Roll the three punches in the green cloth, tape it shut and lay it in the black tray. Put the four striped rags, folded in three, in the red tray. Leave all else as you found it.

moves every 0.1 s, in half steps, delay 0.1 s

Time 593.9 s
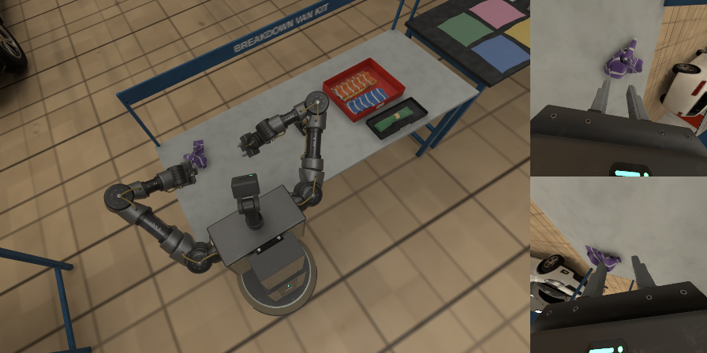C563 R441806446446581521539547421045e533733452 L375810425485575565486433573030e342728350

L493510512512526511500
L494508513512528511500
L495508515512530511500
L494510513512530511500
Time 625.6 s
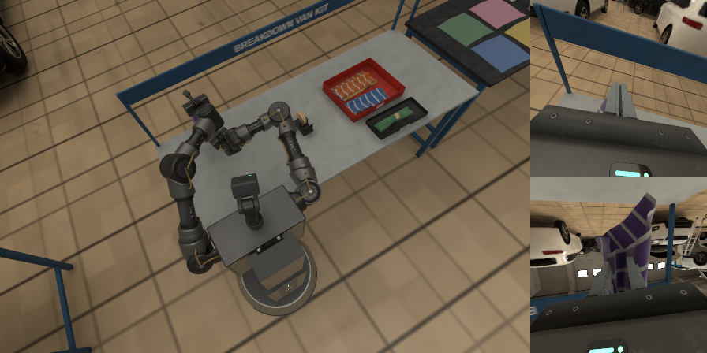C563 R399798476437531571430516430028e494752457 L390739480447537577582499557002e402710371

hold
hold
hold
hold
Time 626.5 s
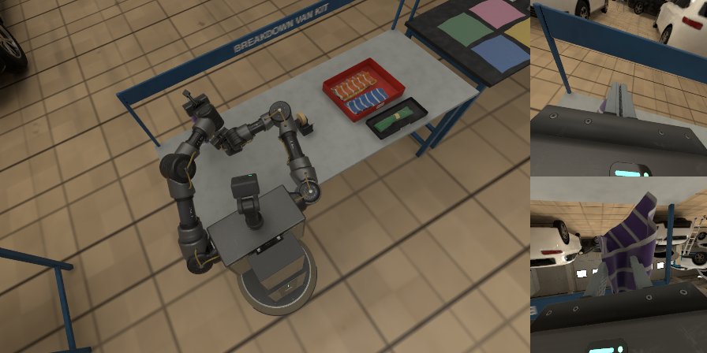C563 R400798475436531570431516430040e496752458 L390739480447537577582499557002e402710371

R507496493500496500500
R508496495
R507496496500498500500
R506498494500498500500
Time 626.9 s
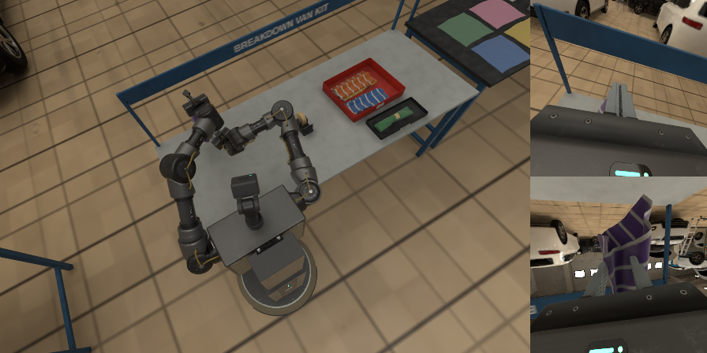C563 R402797474435531569432516428040e498752458 L390739480447537577582499557002e402710371

R507498493500496500500
R508498495
R509496496500498500500
R508496495500498500500e509490499
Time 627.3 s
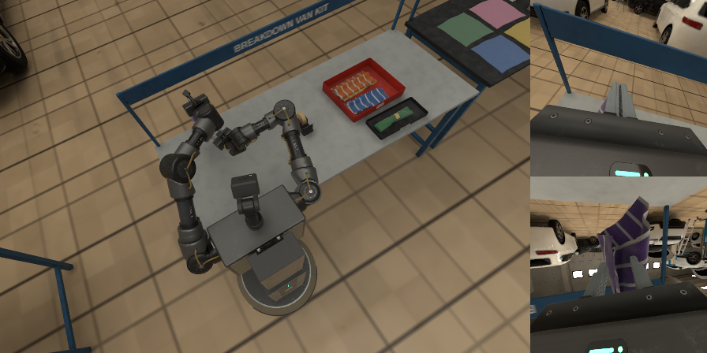C563 R403797473433531568434516427040e500751459 L390739480447537577582499557002e402710371

R507496493500496500500
R506498494
R505498497
hold
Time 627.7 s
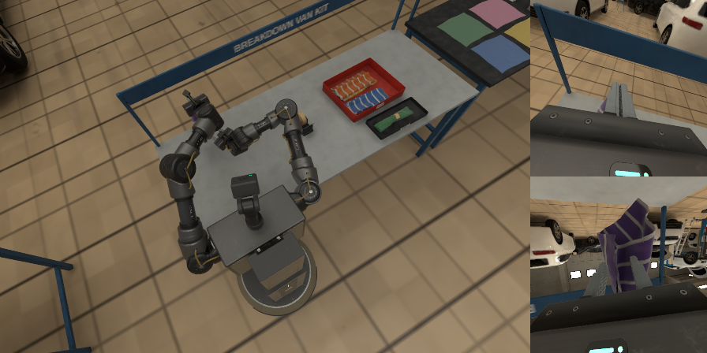C563 R405796472432531566435516426040e503750459 L390739480447537577582499557002e402710371

hold
hold
hold
hold
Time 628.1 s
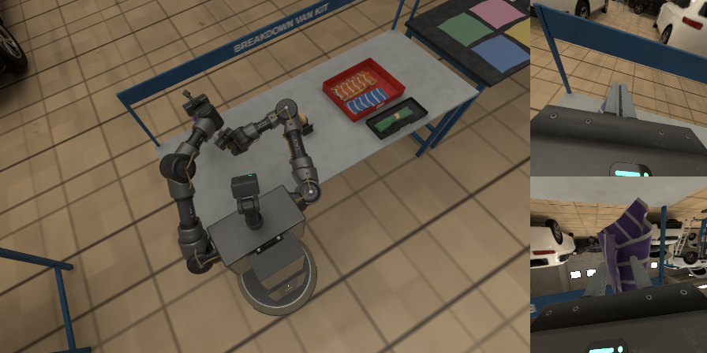C563 R405796472432531566435516426040e503750459 L390739480447537577582499557002e402710371

hold
hold
hold
hold
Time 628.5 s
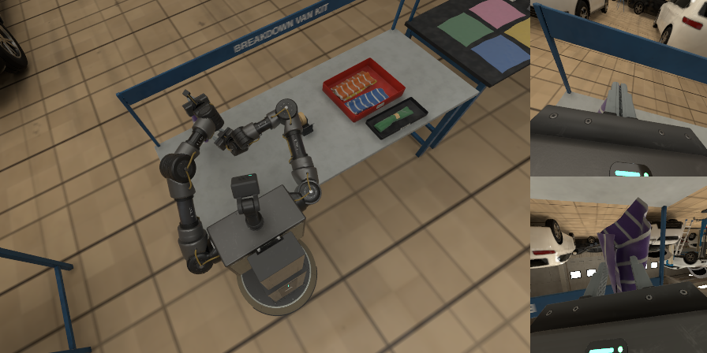C563 R405796472432531566435516426040e503750459 L390739480447537577582499557002e402710371

hold
hold
hold
hold
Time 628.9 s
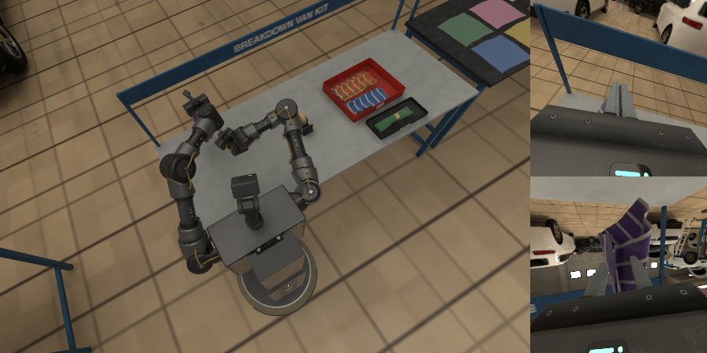C563 R405796472432531566435516426040e503750459 L390739480447537577582499557002e402710371

hold
hold
hold
hold
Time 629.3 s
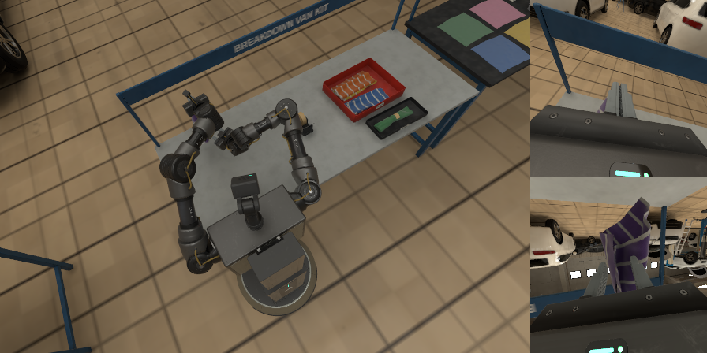C563 R405796472432531566435516426040e503750459 L390739480447537577582499557002e402710371

hold
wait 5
R499500503
R500500507
R500502512
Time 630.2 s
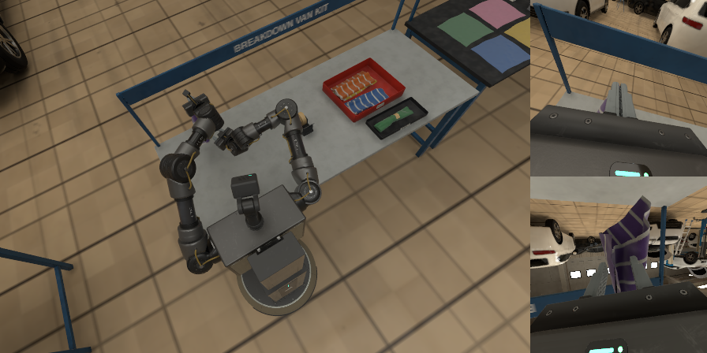C563 R405796472432531566435516426040e503750459 L390739480447537577582499557002e402710371

R500502514
R495502515
R493502514
R491504513
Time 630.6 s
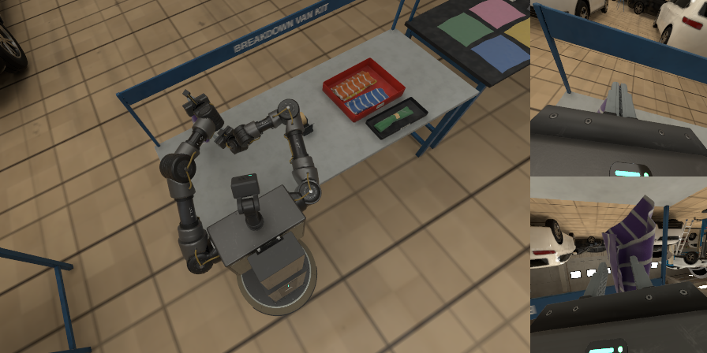C563 R405797475432531566435516426040e505752460 L390739480447537577582499557002e402710371

R491506513
R490506511
R489506509
R489504505
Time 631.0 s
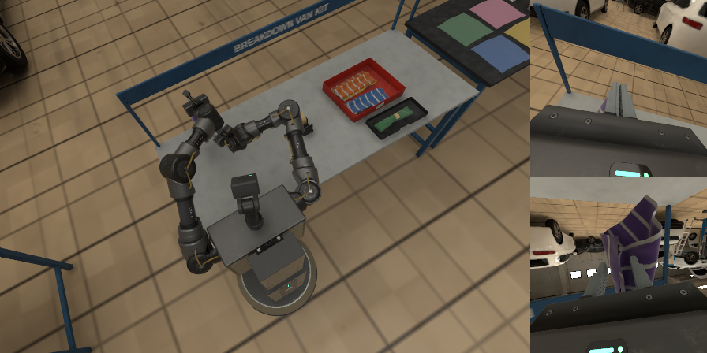C563 R403798477432531566435516426040e505754461 L390739480447537577582499557002e402710371

R491504504
R494502502
hold
hold
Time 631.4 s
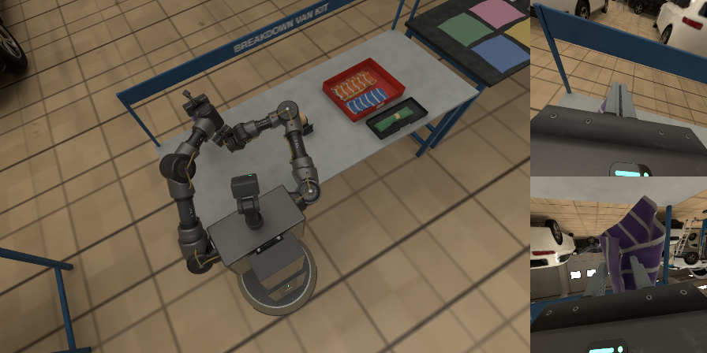C563 R401799478432531566435516426040e504756461 L390739480447537577582499557002e402710371

R501498497500500500497
R501498497500500500496
hold
R499500498500500500497
hold
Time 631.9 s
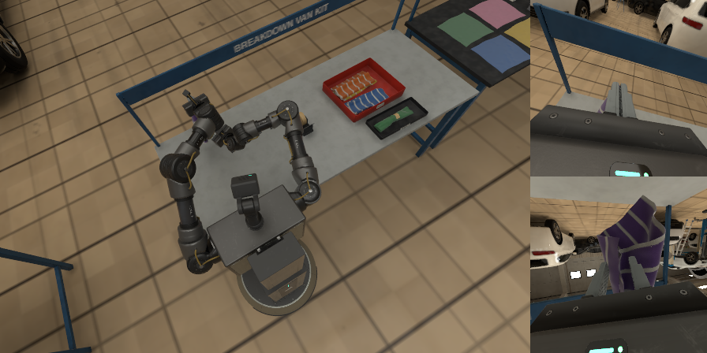C563 R401799478432531566435516426036e504755461 L390739480447537577582499557002e402710371

R501500497500500500497
hold
R500500500500500500497
hold
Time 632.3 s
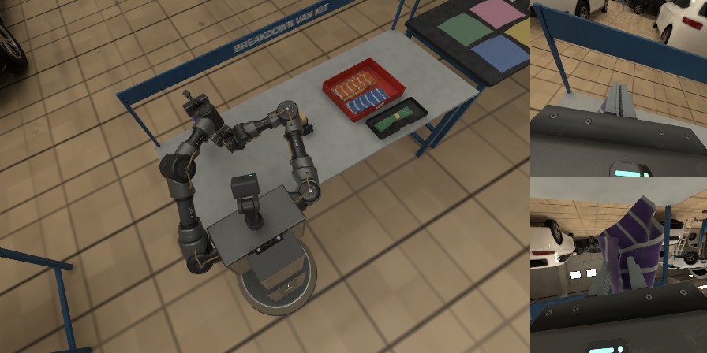C563 R401799478432531566435516426030e504755461 L390739480447537577582499557002e402710371

R500500500500500500497
hold
R500498500500500500497
hold
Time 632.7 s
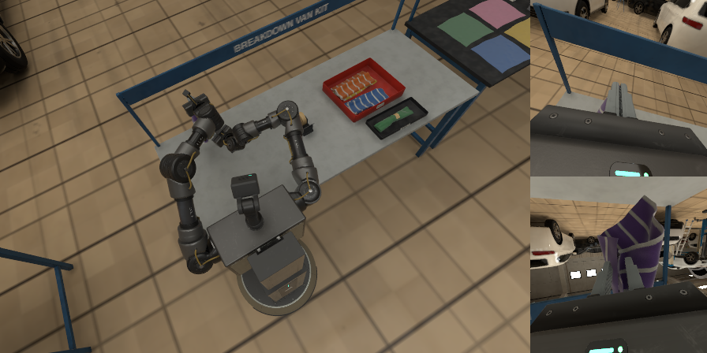C563 R401799478432531566435516426024e504755461 L390739480447537577582499557002e402710371

R500500500500500500497
hold
R502500499500500500497
hold
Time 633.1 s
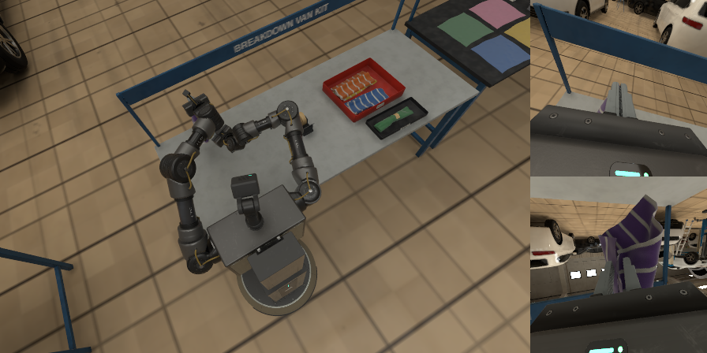C563 R401799478432531566435516426018e504756461 L390739480447537577582499557002e402710371

R499498498500500500497
hold
R500500500500500500497
Re499494498
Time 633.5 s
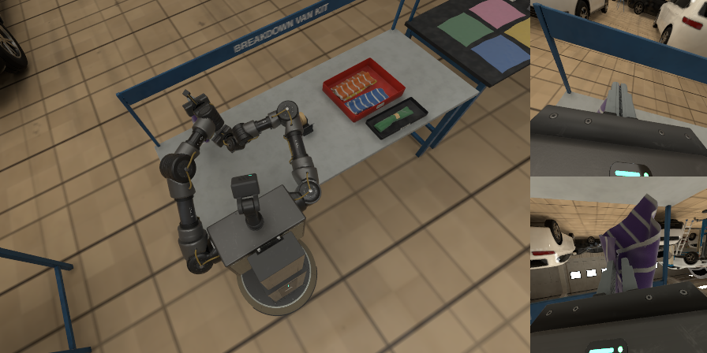C563 R401798478432531566435516426012e504755461 L390739480447537577582499557002e402710371

R500500500500500500497
hold
hold
hold
